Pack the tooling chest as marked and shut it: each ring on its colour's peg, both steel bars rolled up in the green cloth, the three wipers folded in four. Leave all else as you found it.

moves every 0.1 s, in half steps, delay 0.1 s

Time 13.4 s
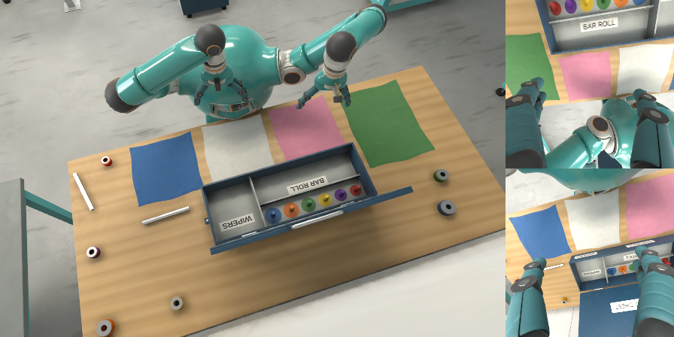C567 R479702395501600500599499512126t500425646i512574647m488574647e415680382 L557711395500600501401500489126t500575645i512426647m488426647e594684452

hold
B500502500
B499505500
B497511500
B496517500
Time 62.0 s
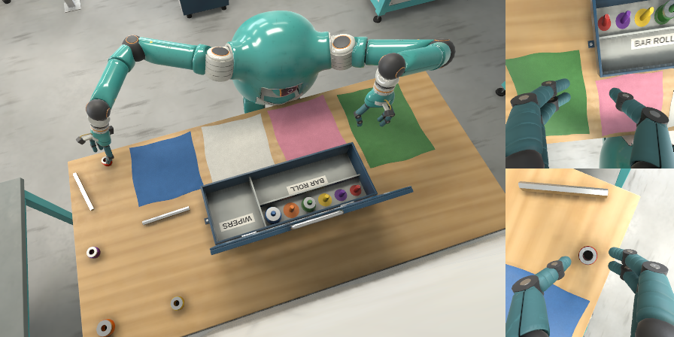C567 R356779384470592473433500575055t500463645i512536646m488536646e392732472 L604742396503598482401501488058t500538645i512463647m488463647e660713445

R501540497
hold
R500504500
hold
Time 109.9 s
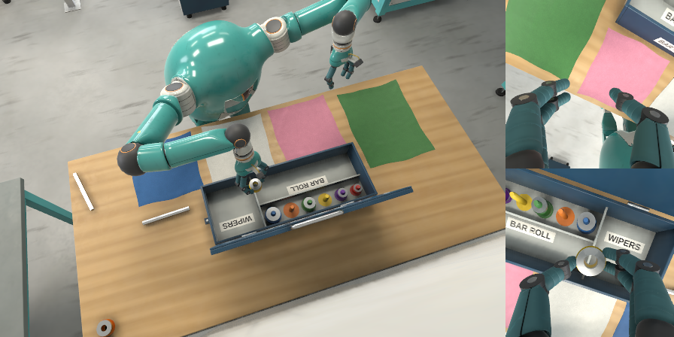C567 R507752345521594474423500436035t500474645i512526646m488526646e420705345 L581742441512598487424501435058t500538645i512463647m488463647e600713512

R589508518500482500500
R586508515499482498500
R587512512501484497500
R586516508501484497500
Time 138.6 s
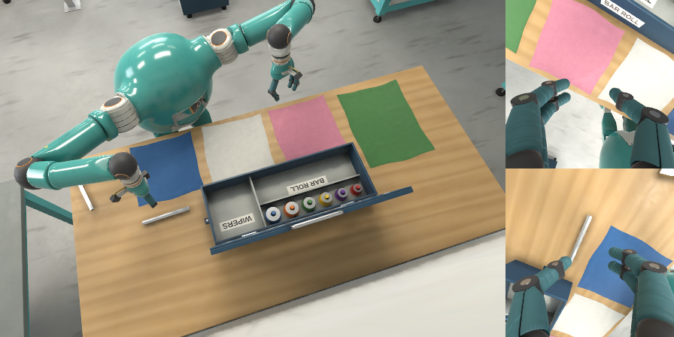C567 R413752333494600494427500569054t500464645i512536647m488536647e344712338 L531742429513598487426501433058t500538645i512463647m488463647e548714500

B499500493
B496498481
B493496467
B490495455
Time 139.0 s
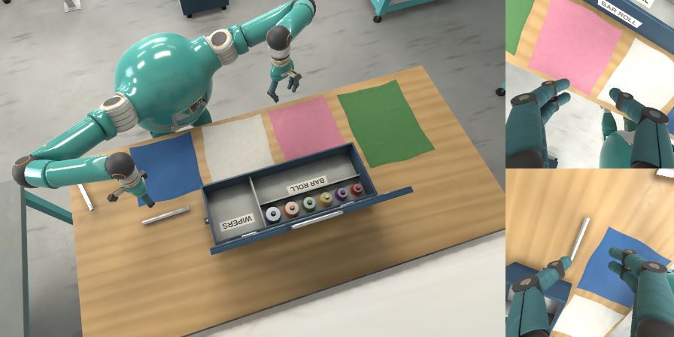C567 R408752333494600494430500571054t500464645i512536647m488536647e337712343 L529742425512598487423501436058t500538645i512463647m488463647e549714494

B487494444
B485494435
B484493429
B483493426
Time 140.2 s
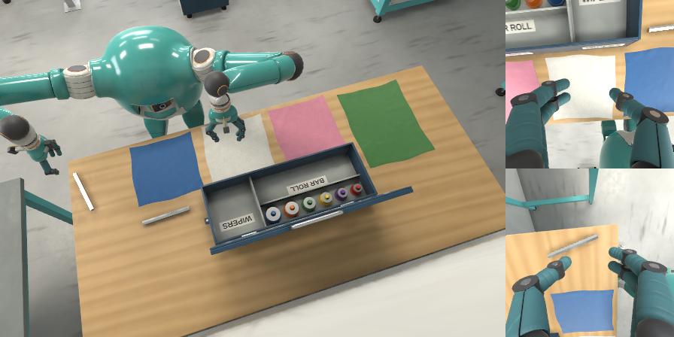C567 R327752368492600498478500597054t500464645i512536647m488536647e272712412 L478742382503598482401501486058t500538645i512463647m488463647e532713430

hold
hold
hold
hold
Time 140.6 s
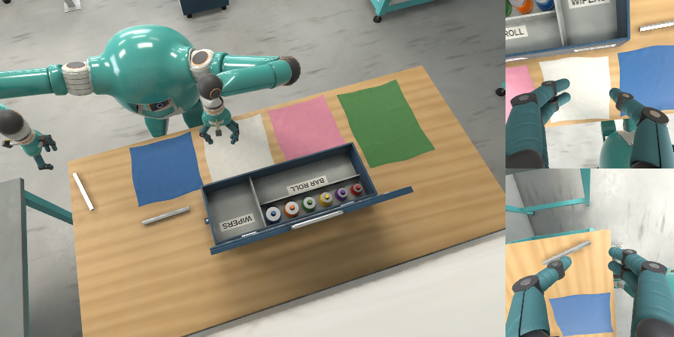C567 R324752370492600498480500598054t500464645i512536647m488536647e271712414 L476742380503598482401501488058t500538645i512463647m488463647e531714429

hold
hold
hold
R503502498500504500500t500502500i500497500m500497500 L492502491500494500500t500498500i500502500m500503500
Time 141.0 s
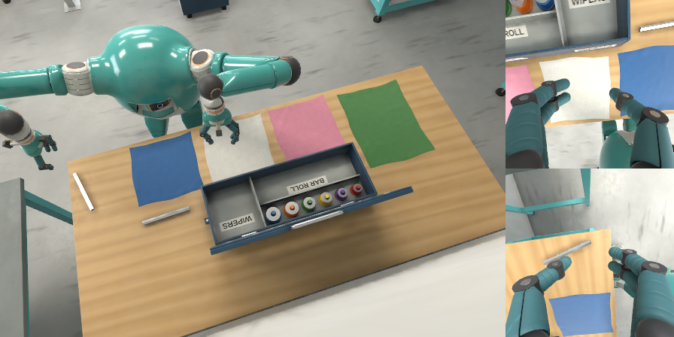C567 R324752370492600498480500598054t500464645i512536647m488536647e271712414 L476742381503598482401501488058t500538645i512463647m488463647e531714429

R504502495500510500500t500505500i500495500m500495500 L481504482501484502500t500495500i500505500m500505500
R506504491499516498500i500495500m500495500 L470506469502476503500
R507506488499520498500t500505500i500494500m500495500 L463508462502470503500t500495500i500505500m500505500
R508506487501520497500t500502500i500498500m500498500 L460510461504468502500t500495500i500505500m500505500
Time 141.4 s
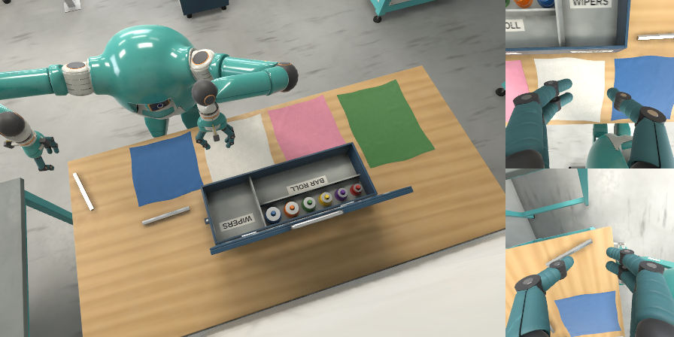C567 R326752368492600499491500600045t500468645i512531647m488531647e272712412 L470743375504599484404499472049t500533645i512467647m488468647e527714419

R509506489501520497500t500507499i500494499m500494499 L459510460504466502500t500499500i500501500m500502500e465490447
R509506489499522498500t500503499i500497499m500497499 L459508460501466502500t500493499i500505499m500505499e464482457
R509506489499522498500t500508498i500493498m500493498 L459508460501466502500t500498500i500502500m500502500e463484458
R508508490499520498500t500498500i500501500m500501500 L459510460502468503500t500492499i500507499m500507499e462486460
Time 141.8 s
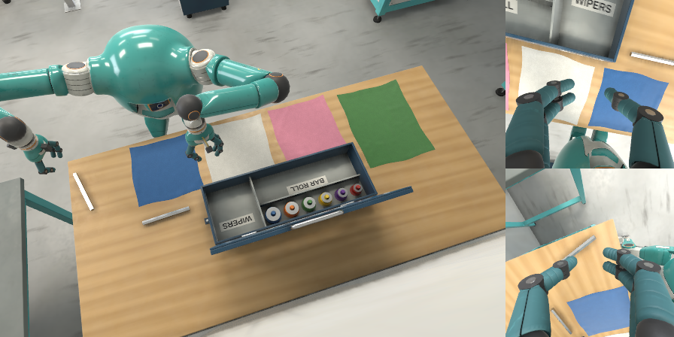C567 R328754366494600500505500600037t500473645i512527646m488527646e273711411 L463745367506599488413500451041t500529645i512471646m488471646e521712410

R508506490499520498500t500497501 L461508459502468503500t500501500i500500501m500500501e460482464
R509506489500522500500m500503501 L462508460502466503500m500499500e461486466
R509506489499522498500t500498501 L460510461502466503500t500503501
R508508487499520498500 L461512463502468503500i500499500
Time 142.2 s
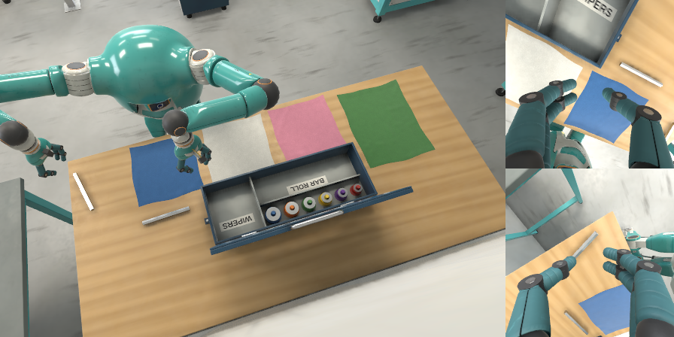C567 R330755363495600501522501597039t500471645i512528646m488528646e274711408 L453747357507600493430499429039t500528645i512472647m488473647e510708400

R507508488501520497500 L463514465502468503500
R508508490501522497500 L463514465501466502500
R509508489499522498500 L463514465501466502500
R509510489499522498500 L461516466502468503500
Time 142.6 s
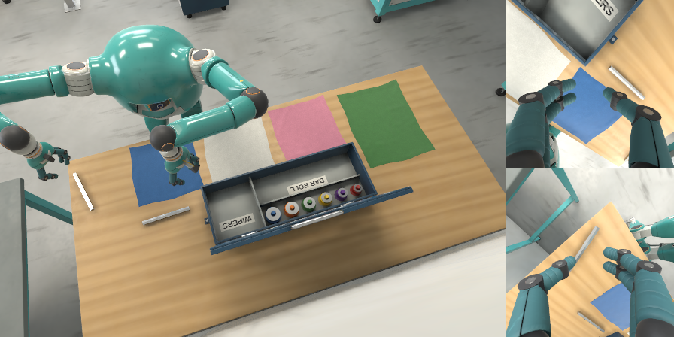C567 R332757361497600501536500593040t500471645i512528646m488528646e275711406 L446750350507600496447500415040t500529646i512472647m488472647e503709394

R508512487499522498500 L460518464501468504500
R508512487499524498500 L460522464499466503500
R511512488500524500500 L459524467499466503500
R509512489500524500500 L460524469499468503500
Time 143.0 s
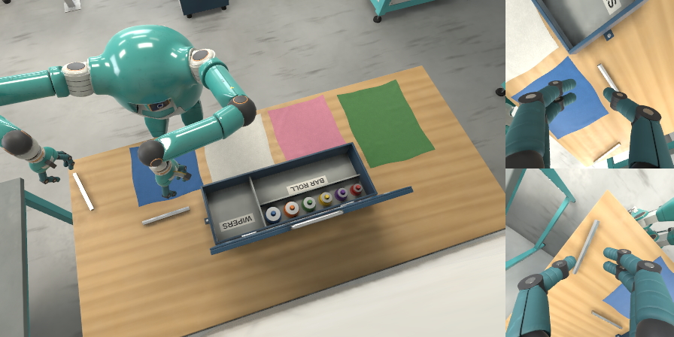C567 R334759358498600502553500585040t500471645i512528646m488528646e277710403 L436754342505600499473500404040t500529646i512472647m488472647e492711386

R508514487497524499500 L462526468498466504500
R508514487497524499500 L461526470498466504500
R509514489499522498500 L461526470499468503500
R509514489499522498500 L461526470501468504500
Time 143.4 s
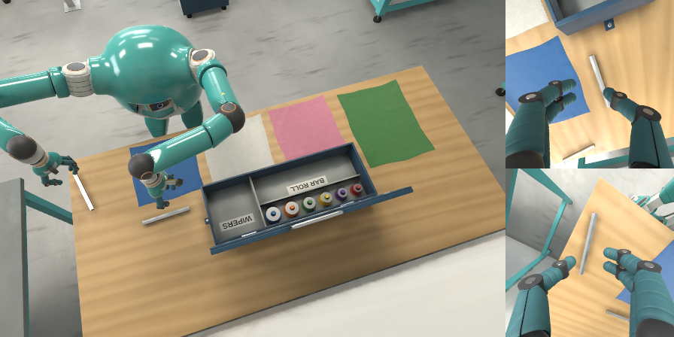C567 R336762356498600501566500575040t500471645i512528646m488528646e278711402 L429759336504600499495499400040t500529646i512472647m488472647e485712383

R508514487499524498500e507494493 L462528472501466504500
R508514487499524498500 L462528472499466503500
R509514489497524499500 L462526472498468504500
R506512491498518501500 L470520477499474503500
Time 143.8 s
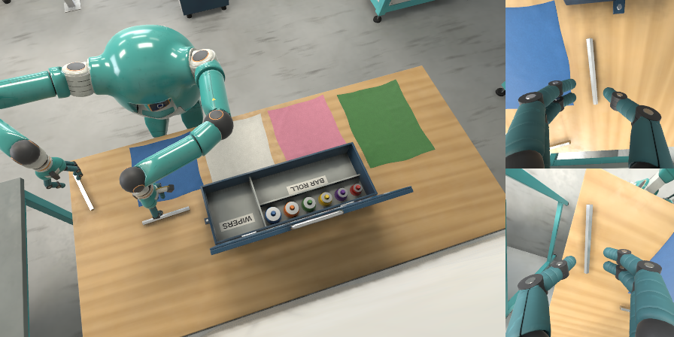C567 R338765353500600500578500563040t500471645i512528646m488528646e279710400 L421765330501600500520500402040t500529646i512472647m488472647e476716379

R506508494500514500500 L477516484498480501500
R502504496 L488508493498490501500
hold
hold
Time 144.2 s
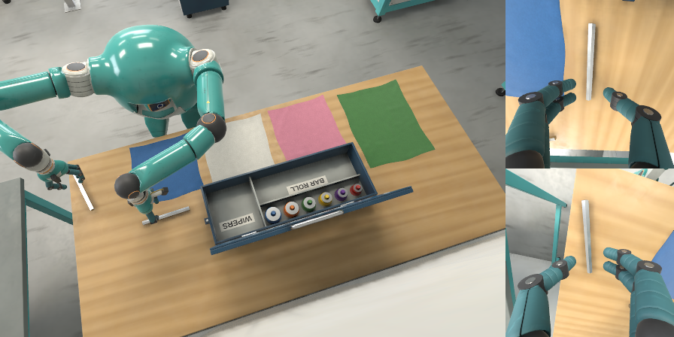C567 R339767352500600500583500556040t500471645i512528646m488528646e280710399 L417768327500600500532500405040t500529646i512472647m488472647e471718377

hold
R498510501t500504500i500496500m500496500 L503510501t500496500i500505500m500504500
R498522501t500505500 L506524501t500497499i500503499m500502499
R497534499i500496500m500496500 L508538502t500492498i500507499m500506499
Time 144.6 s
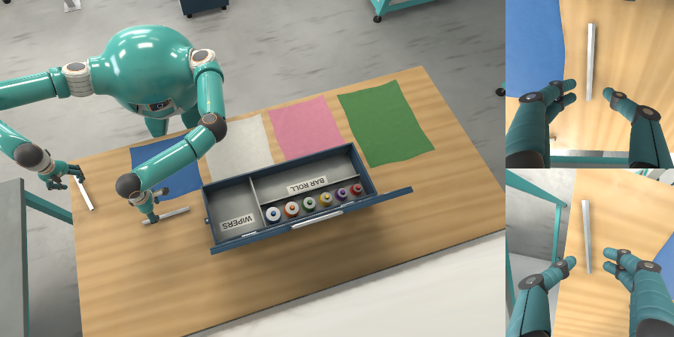C567 R338769352500600500583500556035t500473645i512526646m488525646e280711399 L417770327500600500531500405035t500526645i512475647m488474646e472719377

R494544499500502500500t500504499i500497500m500497500 L511546502t500499500i500501500m500501500e516514499
R493548500t500501500 L512550504t500494499i500505499m500504500
R496548501t500505499i500497500m500497500 L509552503t500501501i500500501m500501501
R498550501t500500501i500500501m500500501 L506552501t500496500i500503500m500503500
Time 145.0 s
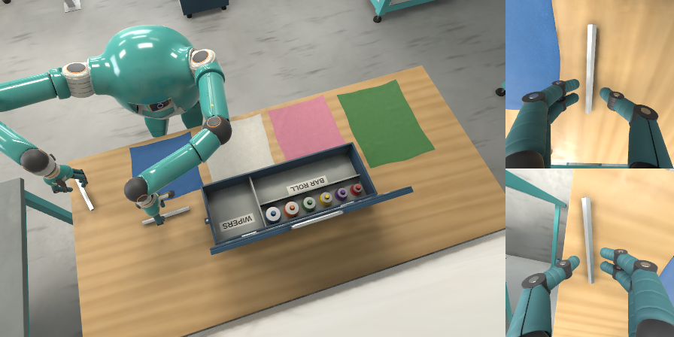C567 R337777352500600500584500555029t500476645i512523646m488523646e279713398 L419780328500600500531500405028t500522645i512478646m488477646e475721377

R498550501 L504550499t500502501i500499501m500500501
R498542501i500501500m500501500 L503540501i500499500
R500530500t500499500 L501530502m500499500
R500514500 L500516500
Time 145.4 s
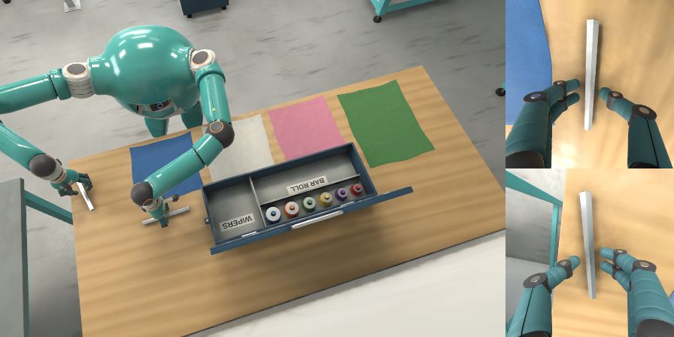C567 R337787352500600500584500555029t500477646i512523647m488523647e279715397 L420789328500600500531500405029t500523645i512478647m488477647e476727377

R500504500
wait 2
Rt500505500i500495500m500495500 Lt500495500i500505500m500505500
hold
Rt500505500 Lt500495500
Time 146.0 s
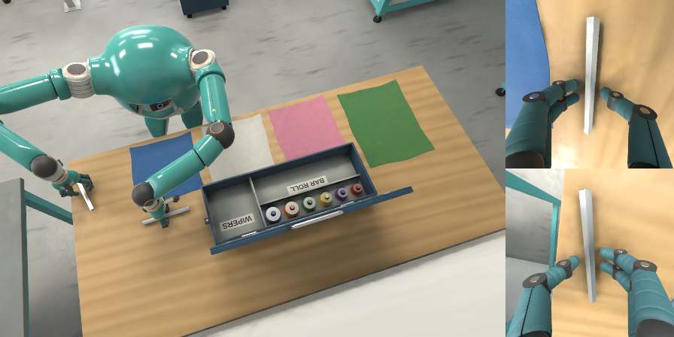C567 R337788352500600500584500555026t500478646i512521646m488521647e279716397 L420791328500600500531500405026t500522646i512479647m488479646e476728376

Rt500505500i500495500m500495500 Lt500495500i500505500m500505500
Rt500505500i500495500m500495500 Lt500495500i500505500m500505500
Rt500505500i500495500m500495500 Lt500495500i500505500
Rt500505500i500495500m500495500 Lt500495500i500505500m500505500
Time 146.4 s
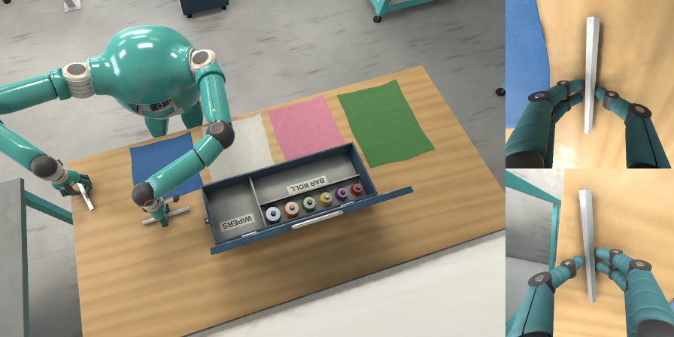C567 R337788352500600500584500555014t500484646i512515647m488515647e279716397 L420790328500600500531500405014t500516646i512484647m488484647e476728376

Rt500505500i500495500m500495500 Lt500500499i500501500m500505500
Rt500504498i500497499m500497499 Lt500496498i500503499m500503499
Rt500512494i500492496m500491496 Lt500487494i500509496m500508496
Rt500519490i500486493m500486493 Lt500480491i500515494m500513494
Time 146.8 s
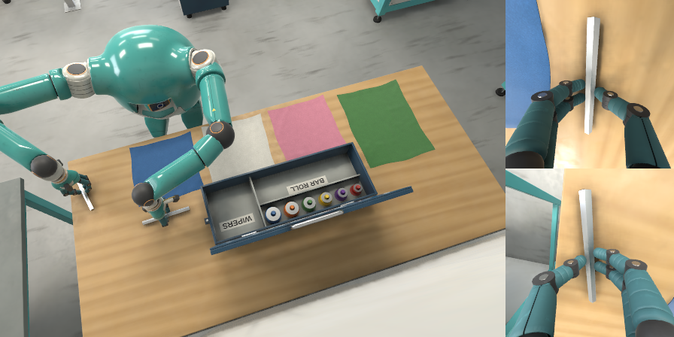C567 R337788352500600500584500555008t500487645i512513647m488513647e279716397 L420790328500600500531500405011t500514645i512486647m488487647e476728376

Rm500485494 Lt500479490i500516493m500515493
Rt500512495i500490497m500489496 Li500516493m500515493
Rt500504499i500495499m500495499 Lm500516493
Rt500501500i500499500m500499499 Li500516493
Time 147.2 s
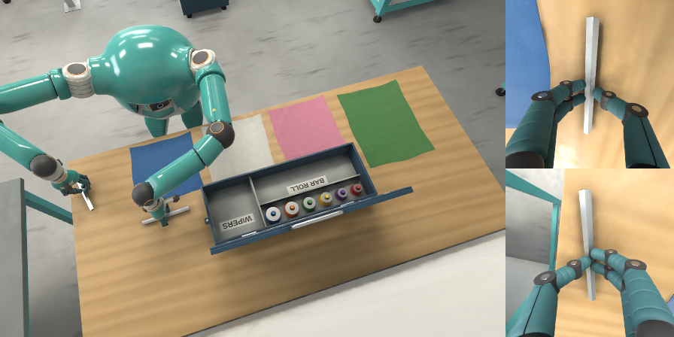C567 R337787352500600500584500555000t500493643i512509645m488510645e279716397 L420790328500600500531500405009t500512645i512487646m488487646e476728376

Rt500499501i500501500m500500499
hold
Rt500498500m500501500 Lt500490496i500508497m500508497
Rt500493501i500505501m500505501 Lt500499500i500501500m500501500
Rt500487503i500510502m500509502 Lt500502500i500498500m500498500
Rt500486503i500511502m500510502 Lt500503500i500497500m500497500
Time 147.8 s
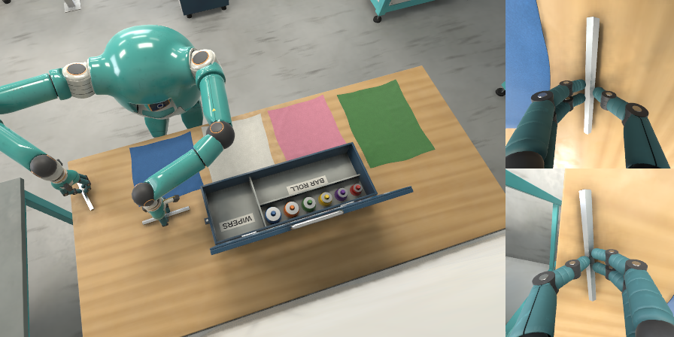C567 R337788352500600500584500555009t500487644i512514646m488514645e279716397 L420790328500600500531500405011t500514645i512486647m488486646e476728376

Rt500488502i500509501m500508501 Lt500503500i500496500m500496500
Rt500495500i500504500 Lt500507500i500493500m500493500
Rm500502500 Li500495500m500495500
Lt500505500m500496500
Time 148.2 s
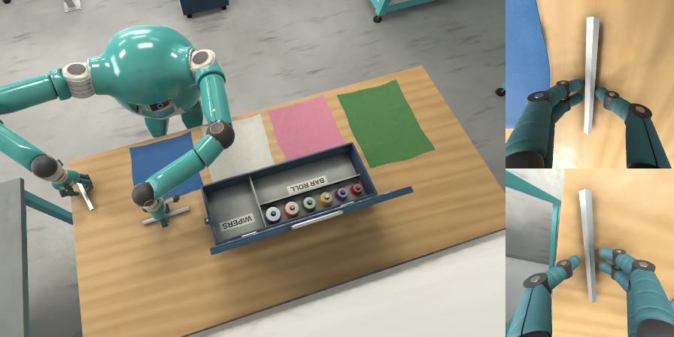C567 R337788352500600500584500555027t500477645i512521647m488522647e279716397 L420790328500600500531500405023t500520645i512480647m488480646e476728376

hold
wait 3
R500504500 L500502500
R500506500 L500504500
R500508500500498500500e502494499 L500506500
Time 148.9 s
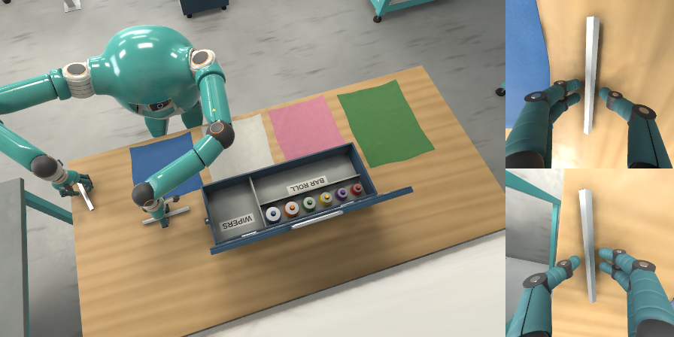C567 R337789352500600500584500555027t500477645i512521646m488522647e279716397 L420791328500600500531500405027t500522645i512479647m488479646e476728376

R500508500 L500506500
hold
Li500499500
hold
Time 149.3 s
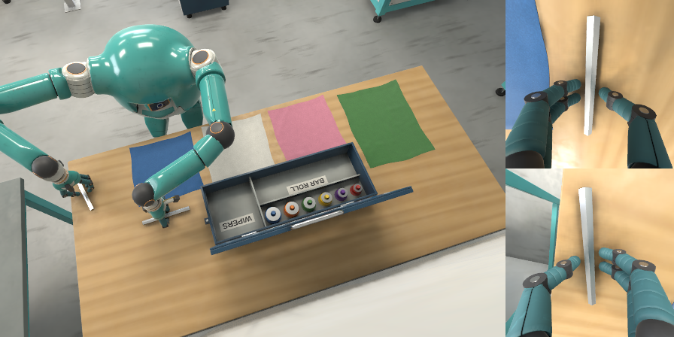C567 R337790352500600500583500556027t500477645i512521646m488521646e279715397 L420791328500600500531500405026t500522645i512479646m488479646e476728376

hold
Rt500504500i500495500m500496500 Lt500495500i500504500m500504500
hold
Rt500504500
Rt500504500i500495500m500496500 Lt500495500i500504500m500504500
Rt500504500i500495500m500496500 Lt500495500i500504500m500504500
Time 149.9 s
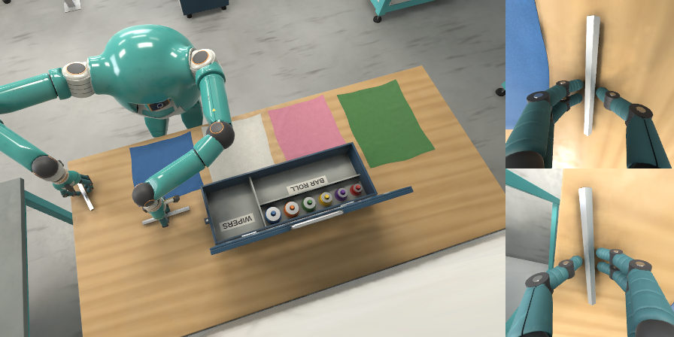C567 R337790352500600500583500556019t500481645i512516646m488518646e279715397 L420791328500600500531500405018t500518645i512483646m488483646e476728376

Rt500504500m500496500
Rt500505500i500501500m500496500 Lt500495500i500504500m500504500
Rt500500501i500501500m500496500 Lt500497499i500502500m500501500
Rt500501500i500499500m500501500 Lt500490496i500507498m500507498
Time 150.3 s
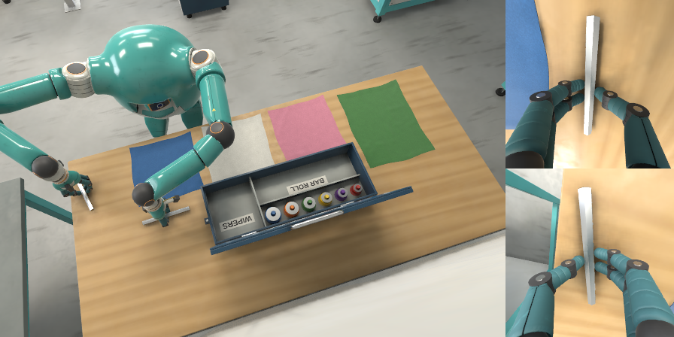C567 R337790352500600500583500556014t500484646i512515647m488515647e279715397 L420791328500600499532499405014t500515646i512485647m488485647e476728376

Rt500507497i500493498m500495498 Lt500483492i500512495m500512495
Rt500514494i500487496m500490496 Lt500481491i500514494m500514494
Rt500519491i500485494m500485494 Lt500481491i500515494m500514494
hold
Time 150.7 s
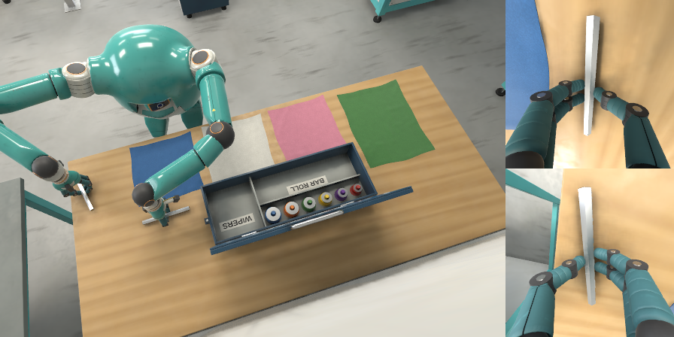C567 R337790352500600500583500556011t500485645i512513646m488513646e279715397 L420791328500600500531500405011t500513645i512486646m488486646e476728376

Ri500485494
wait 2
R500498500 L500500500
R500494500 L500496500
R500488500 L500490500
R500482500 L500482500
R500480500 L500478500
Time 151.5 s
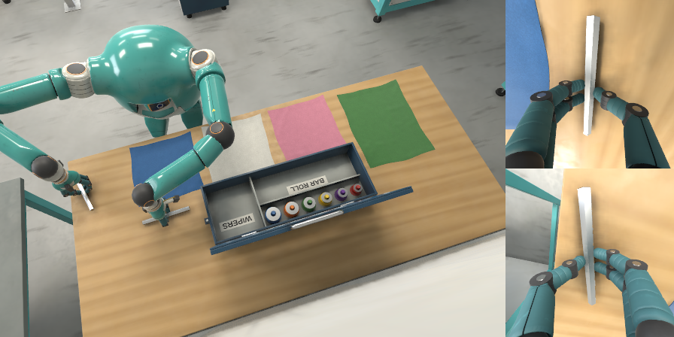C567 R337789352500600500583500556010t500486645i512513646m488513646e279715397 L420791328500600500531500405010t500513645i512486646m488486646e476727376

R500480500 L500480500
R500480500 L500480500
R500480500 L500480500
R500484500 L500482500
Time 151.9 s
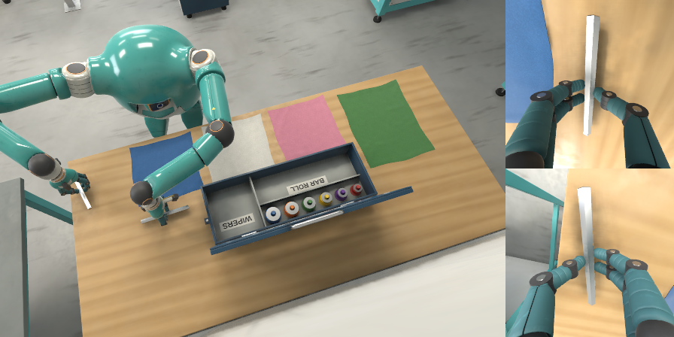C567 R337784352500600500583500556010t500486645i512513646m488513646e279714398 L420786328500600500531500405010t500513645i512486646m488486646e476725377

R500490500 L500488500
R500494500
hold
hold
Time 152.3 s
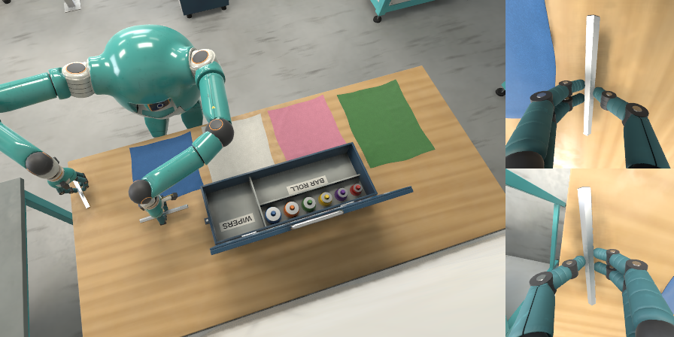C567 R337782352500600500583500556010t500486645i512513646m488513646e279714398 L420784328500600500531500405010t500513645i512486646m488486646e476724377

hold
R503488501 L499484503
R506476501 L499468503
R507464503 L499452506
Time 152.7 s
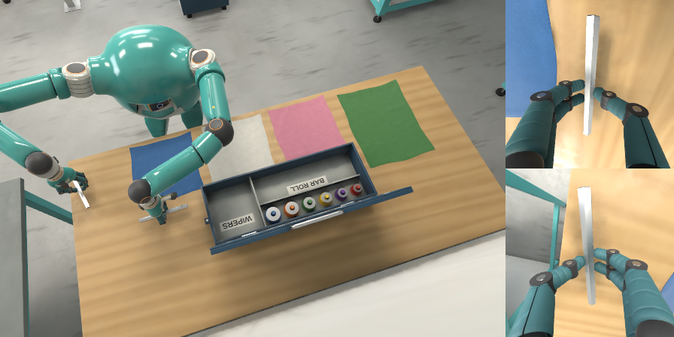C567 R337781352500600500583500556010t500486645i512513646m488513646e279714398 L420782328500600500531500405010t500513645i512486646m488486646e476724377

R509456503 L500442507
R517452503 L503438515
R524454503500496500500 L505444523
R522468505500486500500 L509464521500502500500
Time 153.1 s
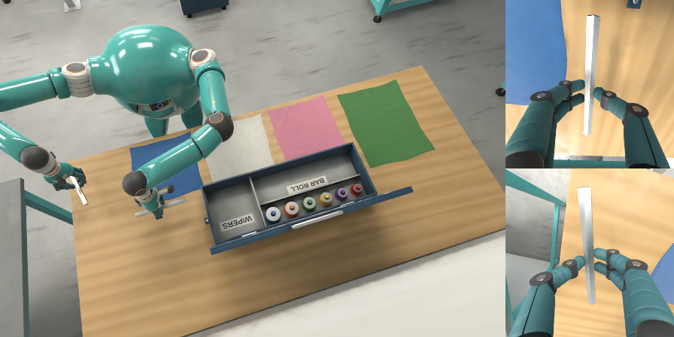C567 R341771353500600500583500557010t500486645i512513646m488513646e281711397 L420769331500600500531500405010t500513645i512486646m488486646e477717379

R517480503500478500500 L509478518500504500500
R514486503500474500500 L507486517502506499500
R514488500500472500500e508490495 L507486517502506499500
R516488502500472500500e508490495 L508488519500506500500
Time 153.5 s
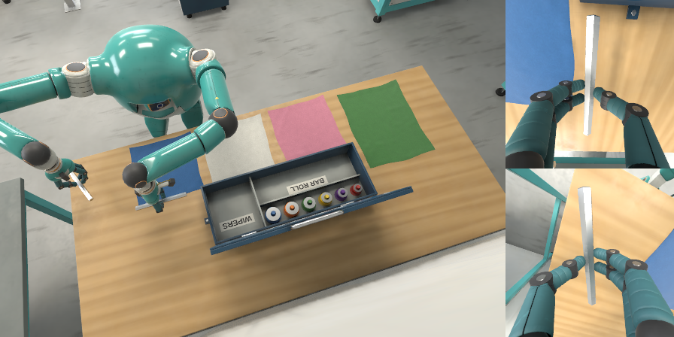C567 R344767353500600500573500569010t500486645i512513646m488513646e282710396 L422766334500600500528500404010t500513645i512486646m488486646e480715380

R517488503500472500500e508492495 L512490521500504500500
R517488503502474499500 L513490523500504500500
R518490502502474499500 L511490524500506500500
R518488502499472498500 L511490524500506500500
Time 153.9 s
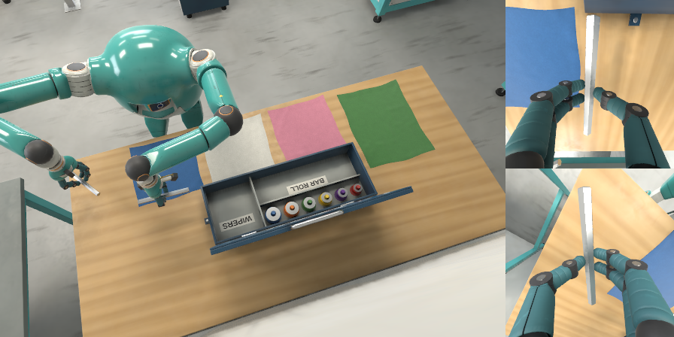C567 R348765354500600500557500582010t500486645i512513646m488513646e284708394 L424764339500600500525500403010t500513645i512486646m488486646e484714382

R519490504500472500500 L511492524
R519488504500472500500 L511490524500504500500
R519488504500474500500 L511490524500506500500
R519488504500474500500 L511490524500506500500
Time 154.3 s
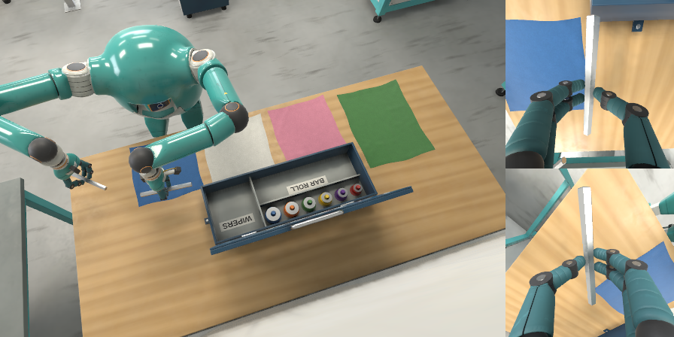C567 R352763355500600500536500593010t500486645i512513646m488513646e287707392 L427762345500600499520499402010t500513645i512486646m488486646e489713384

R519490504500472500500 L511492524502504499500
R519490504500472500500 L513492523503504501500
R518490502500474500500 L511492524501506502500
R520488501500474500500 L511490524500506500500
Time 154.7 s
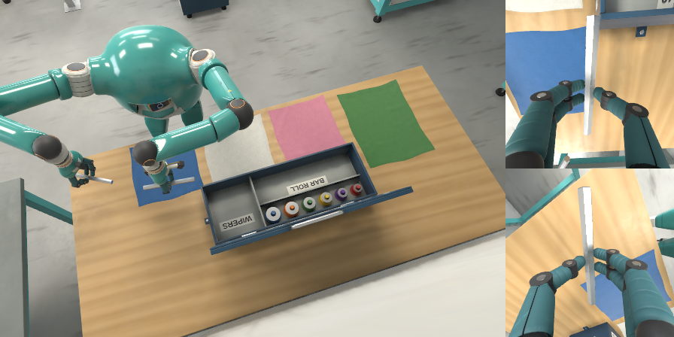C567 R356761356500600500517500599010t500486645i512513646m488513646e290706389 L429760350500600500517500401010t500513645i512486646m488486646e493712386

R521488503499472498500 L511490524500504500500
R519488504499472498500e513490494 L513490523500504500500e519488514
R518490505502474499500e514488493 L513492523500504500500
R516490502500478500500 L509492521500504500500
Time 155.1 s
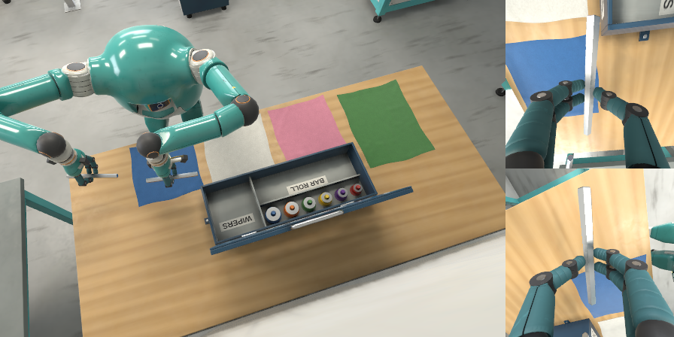C567 R361759356500600500496500600010t500486645i512513646m488513646e293705387 L432759355500600500513500401010t500513645i512486646m488486646e497710389

R510494501500484500500 L504494514
R506496501 L502496506502502499500
L501498502
hold
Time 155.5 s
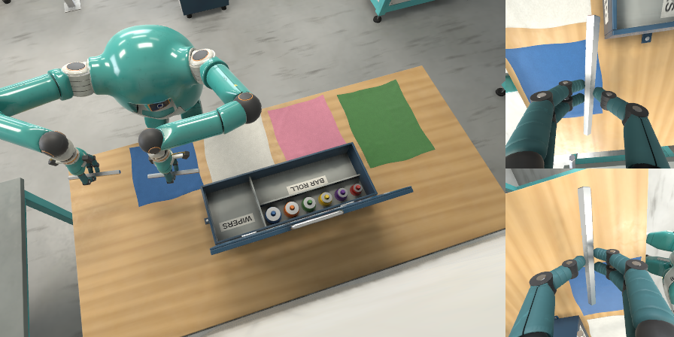C567 R362758357500600500489500599010t500486645i512513646m488513646e294704387 L432758357500600500512500401010t500513645i512486646m488486646e498710390

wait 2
B500502500
B500503501
L503498501498500501500 B499505501
B499507501
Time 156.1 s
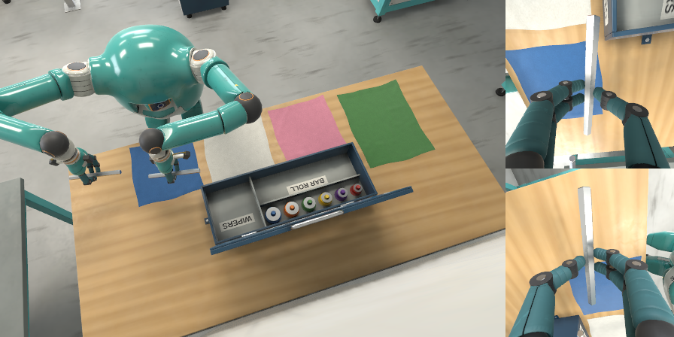C567 R363758357500600500489500599010t500486645i512513646m488513646e295704387 L434758357500600500512500401010t500513645i512486646m488486646e500710391

B499509501
B499510501
Lt500483492m500514494 B499511501
B499513501
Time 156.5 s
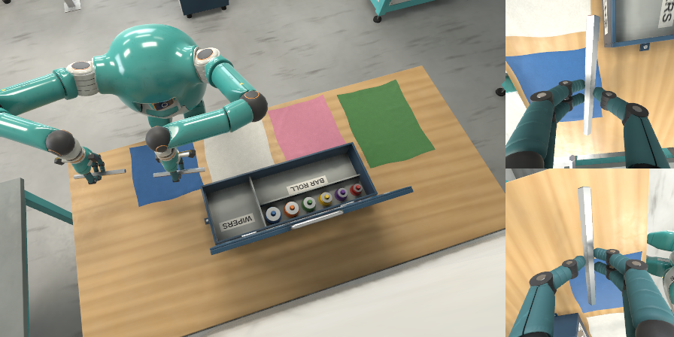C567 R367758357500600500489500599010t500486645i512513646m488513646e298704387 L438758358500600500512500401010t500513645i512486646m488486646e503710392

B498515502
B498517502
B498519502
B498520502
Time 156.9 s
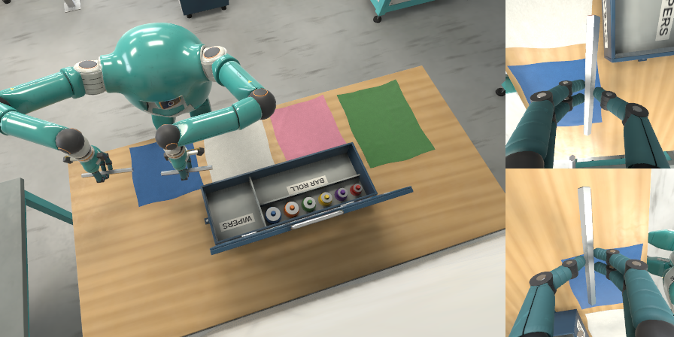C567 R376758359500600500488500599010t500486645i512513646m488513646e307704388 L446758360500600500513500401010t500513645i512486646m488486646e512710394

B497521503
B497522503
B497524503
B497526503
